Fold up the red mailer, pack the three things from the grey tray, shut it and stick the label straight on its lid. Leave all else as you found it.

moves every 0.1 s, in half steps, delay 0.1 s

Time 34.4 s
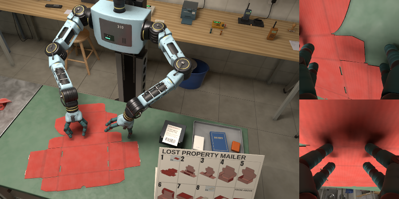C547 R418759425509591459598500521050t519467631i519533631m481533631r481467631e381697516 L473752426459591501591541498112t519566631i519435631m481435631r481565631e552682473

L500500500t500488500i500512500m500512500r500488500
L501502502
L503508501t500490499i500510499m500510499r500489499
Rt501502501 L501516502500498500500t500490499i500510499m500510499r500490499
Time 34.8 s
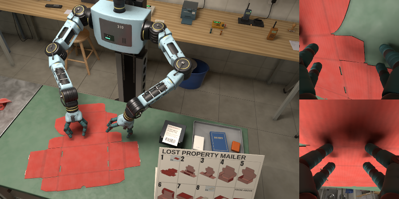C547 R418759425509591459598500521050t519467631i519533631m481533631r481467631e381697516 L473752426459591501591541498095t519555632i519444632m481444632r481556632e552682473

L500524500t500489498i500511499m500511499r500489498
L497534499t500488492i500512494m500512494r500488492
L497540499t500485485i500513487m500513487r500485486
L498544501t500485484i500517483m500517483r500484484
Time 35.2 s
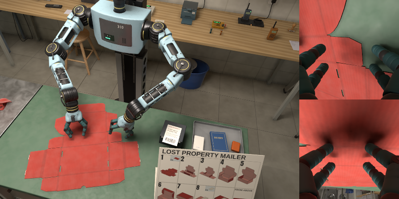C547 R418759425508591459598500521050t519467631i519533631m481533631r481467631e381697516 L473756426459591501591541499067t519541626i519457628m481457628r481542627e551683473

L500542500t500488487i500514485m500514485r500487486
L498540501t500501500i500501499m500501499r500499499
L496532500t500493497i500510496m500510496r500490496
L486518499t500498499i500502499m500502499r500498499
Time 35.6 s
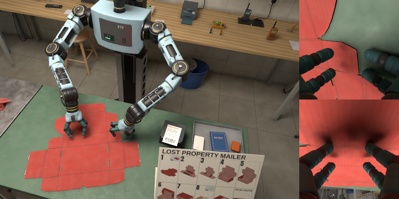C547 R418759425508591459598500521050t519467631i519533631m481533631r481467631e381697516 L473763426459591501591541499044t519530614i519470616m481470616r481529615e550686473

Rt501502500 L478512498t500492495i500513493m500513493r500489494
L475504496t500489493i500518488m500518488r500484490e475498489
L477502497t500488491i500519485m500519485r500482487
Rt501502500 L478498498t500507502i500491501m500491501r500506501
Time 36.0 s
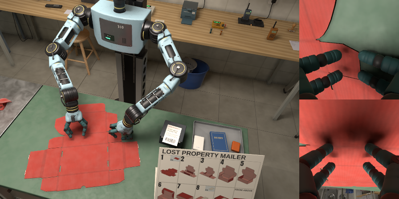C547 R418759425508591459598501521050t519466631i519532631m481533631r481467631e381697516 L472765425459591500591541499015t519517607i519486607m481486607r481520609e547687472

R496502500500500500500i500504501 L496500500500500500500r500510503
Ri500505501 Lr500511504
Rt500505499i500505501 L507502501r500506502
R501502502 Lr500506503
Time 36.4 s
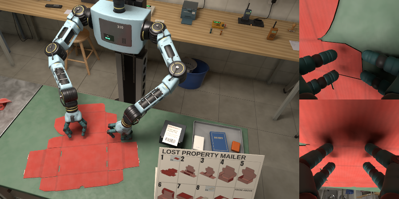C547 R417759425508591460598501521050t519468631i519533631m481533631r481467631e381696516 L470765425459591500591541500033t519525610i519475610m481475610r481525609e547687472

hold
Rt500498500i500502500 Lt500503501r500507503
R504510503 L499504503
R508518502497502499500 L495504503500502500500t500503502
R508522502 L493504504r500507503
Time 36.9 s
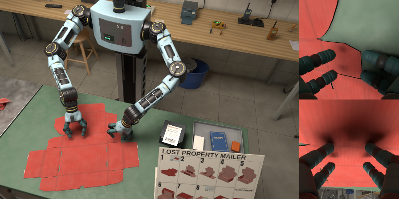C547 R417759425508591459598500521048t519468631i519533631m481533631r481467631e381696516 L471765425460591500591540499036t519526610i519474610m481474610r481526610e547686472

Rt499500501
Ri500506501
L498508501
Ri500508502
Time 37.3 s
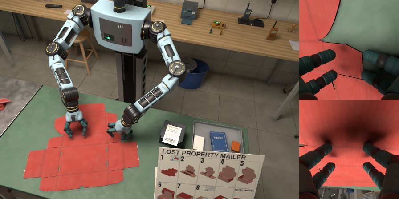C547 R418759425508591458598501520048t518465631i519530630m481533631r481467631e381697516 L470764425460592500592540499037t519527611i519474610m481474610r481527611e546686472

Rt500503501i500509502
L498508501498500501500
Ri500510502 L497508499494500501500
Rt500503500i500510502 L496506500487500501500
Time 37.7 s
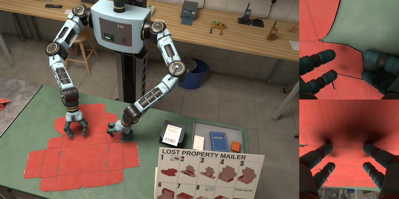C547 R418759425507591459598501519048t518466631i519530630m481533631r481467631e381697516 L470764425460592500592540498036t519527611i519474610m481474610r481527611e546687471

Ri500511502 L496504500478500501500
L496504500471500502500r500505501
Rt501504500i500512502 L496502500465500504500
Ri500512502 L495502498467496503500r500502499
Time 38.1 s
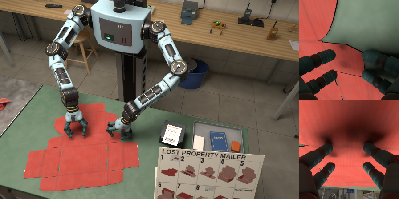C547 R418759425508591459598501520048t518466631i519530630m481533631r481467631e381697516 L470764425460591488592539494035t519525610i519474610m481474610r481528613e548686472

Ri500513502 L495500496476480502500r500501499
L494502490488464502500
R504522500499500498500i500514502 L495502487495452503500t500504503r500500498
L497500486499452503500r500499499
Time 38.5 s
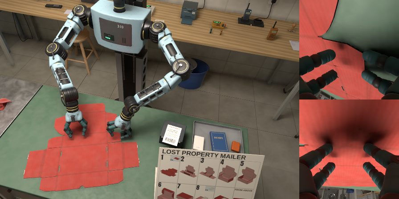C547 R418759425508591459598501520048t519466631i519531631m481533631r481467631e381697516 L469763424463589473592538499035t519526610i519474610m481474610r481528612e551685473

Ri500515502 L497492490504464503500
L497484495509480504500t500503502
Rt500504500i500516502 L491476496515494506500
L485468494517502506500
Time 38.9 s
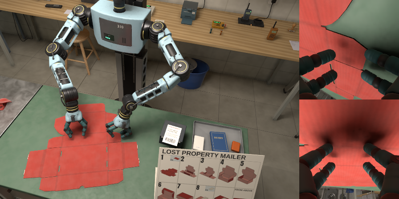C547 R418759425508591459598500520048t519466631i519531631m481533631r481467631e381697516 L470762423468589469590539518039t519529613i519474610m481474610r481527611e550685473

R505522502t500504500i500516501 L474460494519510505500t500499498
Ri500517501 L466458496517512506500t500498498
L467470498512510505500t500497497
Ri500518501 L474486499t500496496
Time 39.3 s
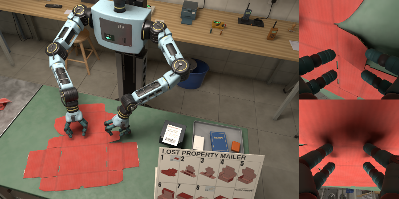C547 R418759425508591459598500520048t518467631i519530631m481533631r481467631e381697516 L468755423465591480590539517040t519530614i519474610m481474610r481527611e549683472

Ri500519501
Lt500497497
Rt501505500i500520501
hold
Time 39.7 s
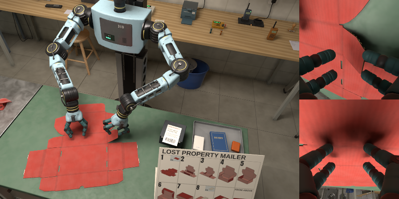C547 R418759425508591459598500520047t518467631i519531631m481533631r481467631e381697516 L466753423464592482591539516035t519525609i519474610m481474610r481527611e548683471

Rt501504500i500521501 Lt500501501
Lt500502502
Ri500521501 L486506499t500503503
L477494499499506503500
